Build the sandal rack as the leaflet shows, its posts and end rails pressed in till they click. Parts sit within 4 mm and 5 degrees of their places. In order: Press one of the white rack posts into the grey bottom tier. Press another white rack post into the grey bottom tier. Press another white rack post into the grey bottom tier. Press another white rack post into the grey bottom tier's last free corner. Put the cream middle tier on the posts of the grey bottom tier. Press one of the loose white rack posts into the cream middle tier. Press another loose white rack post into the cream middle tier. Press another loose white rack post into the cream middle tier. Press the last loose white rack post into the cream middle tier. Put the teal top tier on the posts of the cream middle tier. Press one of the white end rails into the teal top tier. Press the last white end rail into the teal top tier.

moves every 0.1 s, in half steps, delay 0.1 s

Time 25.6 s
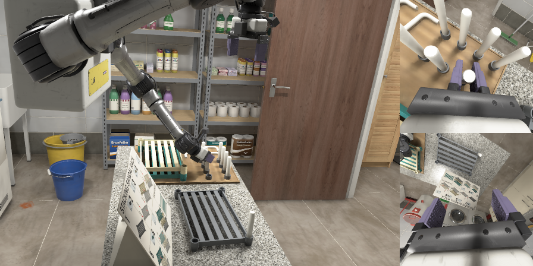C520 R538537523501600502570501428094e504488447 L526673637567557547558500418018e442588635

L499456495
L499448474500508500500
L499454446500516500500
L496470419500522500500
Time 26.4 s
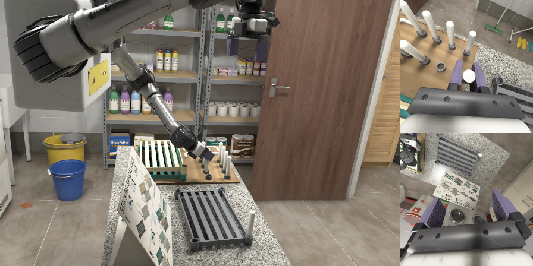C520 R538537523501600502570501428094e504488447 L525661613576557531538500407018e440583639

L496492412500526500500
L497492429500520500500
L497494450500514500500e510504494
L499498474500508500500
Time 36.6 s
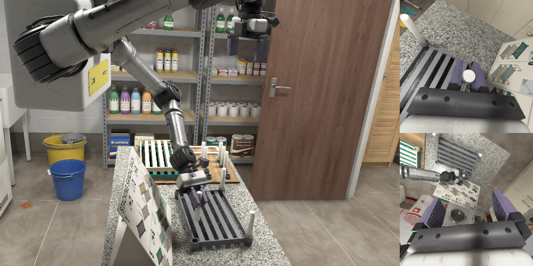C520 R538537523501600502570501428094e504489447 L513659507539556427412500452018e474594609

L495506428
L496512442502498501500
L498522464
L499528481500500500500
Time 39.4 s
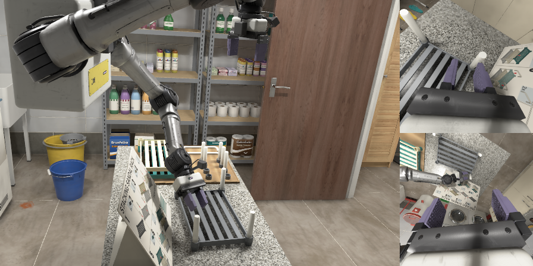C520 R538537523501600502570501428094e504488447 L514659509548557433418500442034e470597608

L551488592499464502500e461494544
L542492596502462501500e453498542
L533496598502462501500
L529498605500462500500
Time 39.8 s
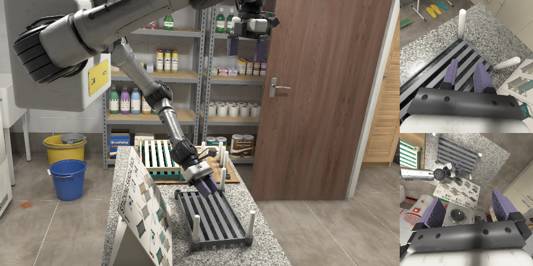C520 R538537523501600502570501428094e504489447 L524657528563557448437499423034e462595618

L526500610500462500500
L523500613502462501500
L522498614500460500500
L519500615500460500500
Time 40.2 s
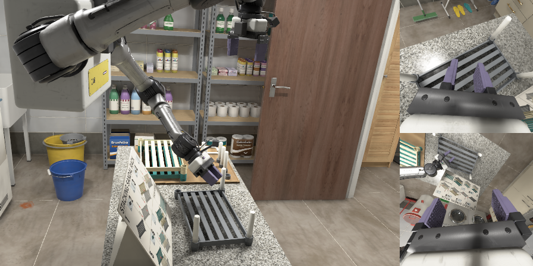C520 R538537523501600502570501428094e504489447 L529656552575558468461499408034e453593626

L517502614502462501500
L517500614502464501500
L513500614500464500500
L509502616500462500500
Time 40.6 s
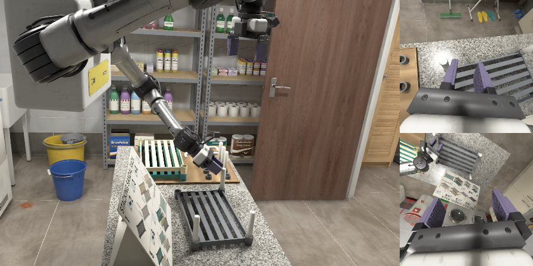C520 R538537523501600502570501428094e504489447 L533656577580559489488499401034e446589632

L509500616502462501500
L510502614502462501500
L510506614502462501500
L509512612502462501500
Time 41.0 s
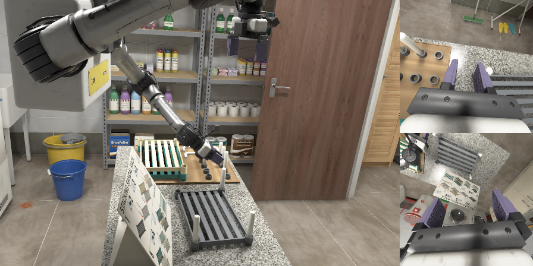C520 R538537523501600502570501428094e504489447 L535657602580559512516499401034e442586636

L510516610502462501500
L513522605500464500500
L513528598500466500500
L511526576502472501500
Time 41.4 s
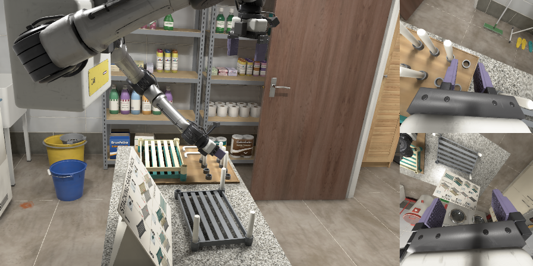C520 R538537523501600502570501428094e504489447 L537661625573559533542499409034e442586637

L509520552502480501500
L506510526500490500500
hold
hold
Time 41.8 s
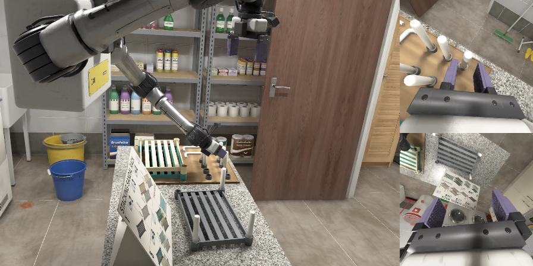C520 R538537523501600502570501428094e504489447 L539664635569559542552500415034e444588634

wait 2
L512512507500500500494
L526524515
L534528517
L533528519500500500504
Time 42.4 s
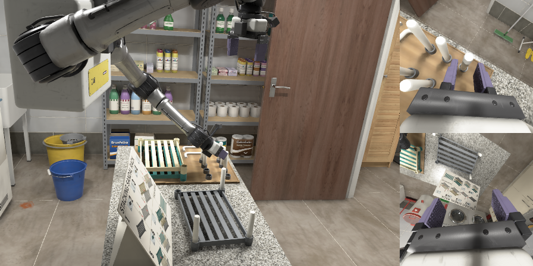C520 R538537523501600502570501428094e504489448 L541667636569559542552500415034e446590632

L530526520
L526522515
L516512509
hold
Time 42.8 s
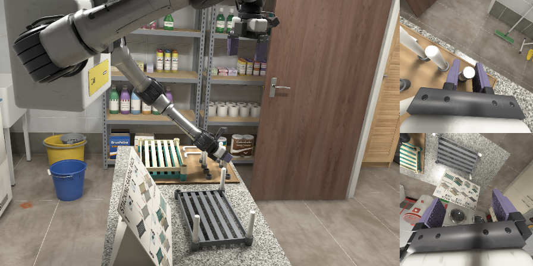C520 R538537523501600502570501428094e504489447 L548673640569559542552500415028e452594626

L499500502
L500500500500500500472
L500500500
hold
hold
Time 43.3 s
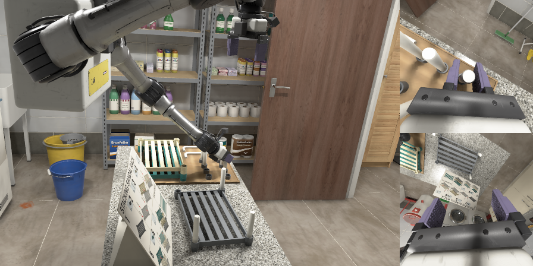C520 R538537523501600502570501428094e504489447 L548673640569559542552500415028e453594625

hold
hold
hold
hold
L500476500
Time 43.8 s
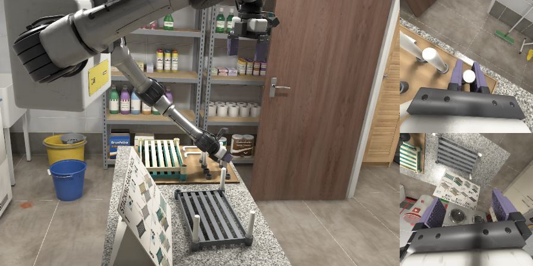C520 R538537523501600502570501428094e504489447 L548673640569559542552500415018e453594625

L496452495
L475448479500506500500
L452460456500516500500
L429478438500522500500
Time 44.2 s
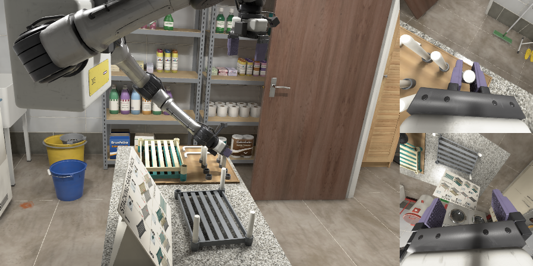C520 R538537523501600502570501428094e504489447 L545664637570559540550500413018e449589631

L423488433500524500500
L419494428500522500500
L420494426500520500500
L420496426500522500500
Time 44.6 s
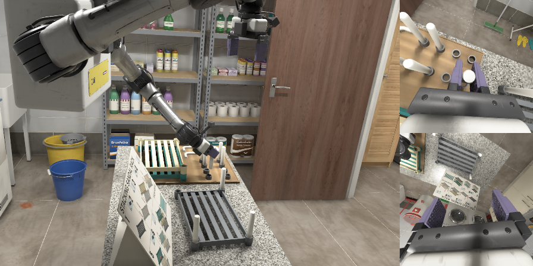C520 R538537523501600502570501428094e504489447 L528661623575559529535500406018e438584639

L420496423500524500500
L419496425500522500500
L420494426500520500500
L419494428500520500500
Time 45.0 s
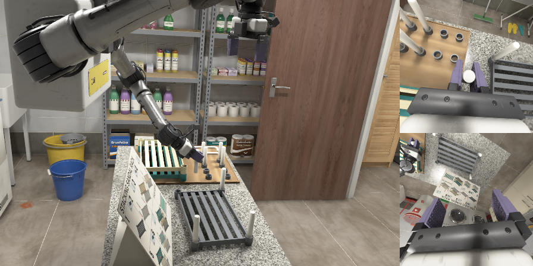C520 R538537523501600502570501428094e504489447 L511660607579559516520501402018e429581642

L418496430498522499500
L419498432498524499500
L424496440500522500500
L441496454500518500500
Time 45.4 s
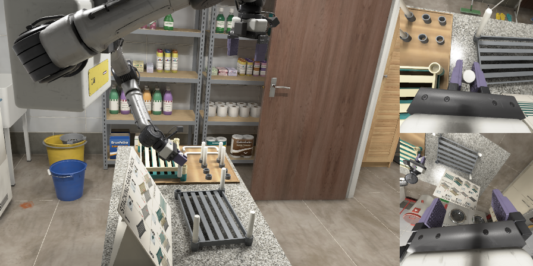C520 R538537523501600502570501428094e504489447 L494659592581559503504500400018e423580643

L461498468500512500500
L480500484
hold
hold
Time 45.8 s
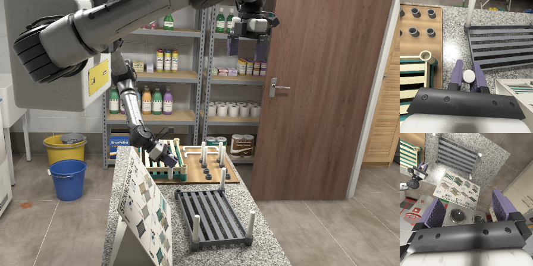C520 R538537523501600502570501428094e504489447 L486659586581559498497500400018e420579643

hold
hold
L515500481
L529502461
L540506447
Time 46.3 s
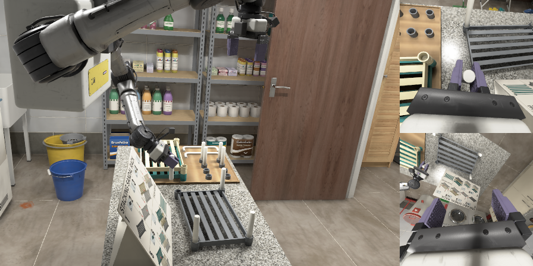C520 R538537523501600502570501428094e504489447 L489659583580559498497500400018e420581643

L539512449
L529522461e523538472
L514532480
L506530494500502500500
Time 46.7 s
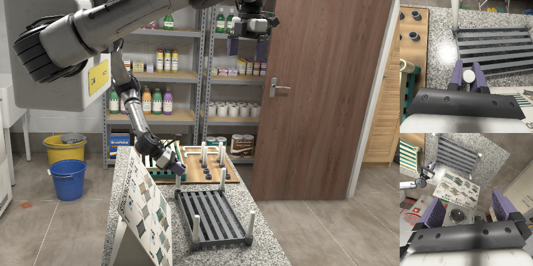C520 R538537523501600502570501428094e504489447 L496662574581559498497500400018e424590636

L501526498
L500522500
L497524501
L500524500
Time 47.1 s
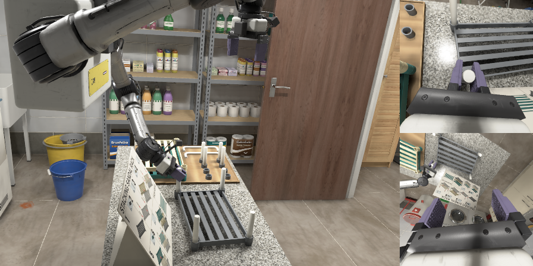C520 R538537523501600502570501428094e504489447 L496668574580559497496500400018e425593634

L502520501
L500514500
hold
hold
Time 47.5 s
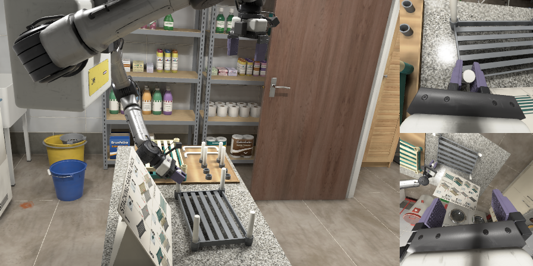C520 R538537523501600502570501428094e504488448 L496670574581559497496500400018e425595632

L500506500
L500502500500500500516
L500500500
hold
hold
